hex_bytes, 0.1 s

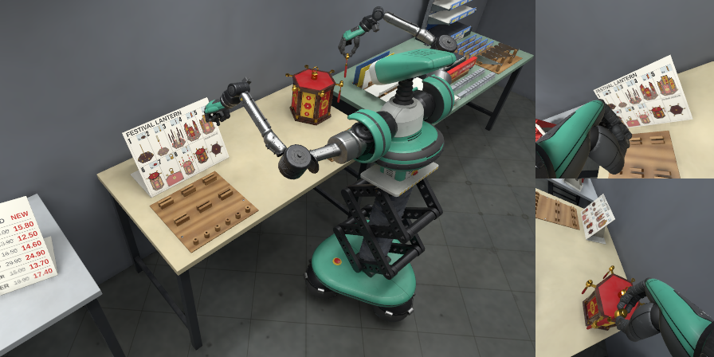R 409 951 1849, 0 100 -1, -100 0 5, 10, tips 16 35 123, 24 59 124, 5 61 125, -10 43 56, -22 42 51. L -170 993 1335, 0 100 1, 91 1 -42, 0, tips 21 -44 80, 17 -46 124, 6 -44 74, -10 -40 67, -22 -39 60. Base. Camera 1323, 2 69 72, 100 -3 0

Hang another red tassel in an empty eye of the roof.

75B8417EC7FD7F18E3FFF800800800800800800800800800800800800800800800800800800800800800FFF800800800800800800800800800800800800800800800800800800
